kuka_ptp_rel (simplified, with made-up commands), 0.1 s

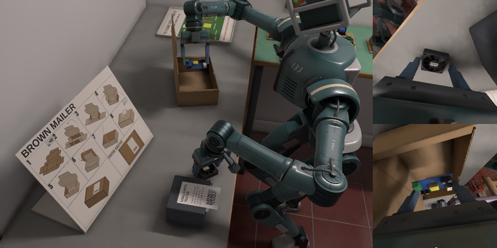R joints 87 56 -69 101 -63 85 -45, 445 -172 107, -4 56 -83, -100 -6 1, 83. L joints 92 73 -86 110 -81 82 -27, 436 309 24, 13 -24 -96, 90 44 1, 72. Torso joints 262. Base. Camera 539 1082 946, -3 -73 -69, -100 4 1

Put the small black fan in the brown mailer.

R: PTP_REL {A1 -1.52, A2 -1.27, A3 -0.81, A4 0.70, A5 -1.66, A6 -2.31, A7 0.74}
R: GRIP(77.1)
L: PTP_REL {A1 -0.18, A2 -0.01, A3 -0.08, A4 -0.02, A5 -0.10, A6 -0.20, A7 -0.05}
L: GRIP(55.2)
